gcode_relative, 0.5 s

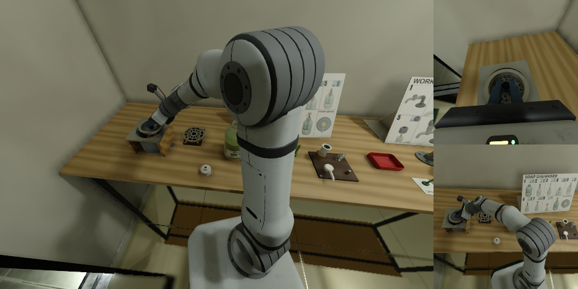R 540 318 134, 29 72 -63, 93 -38 -1, 16. Camera 2 134 524, 67 -13 -73, -20 -98 0

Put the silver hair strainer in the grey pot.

G91 G1 X4.2 Y11.9 Z-22.6 A0.0 B0.0 C0.0 S9.4
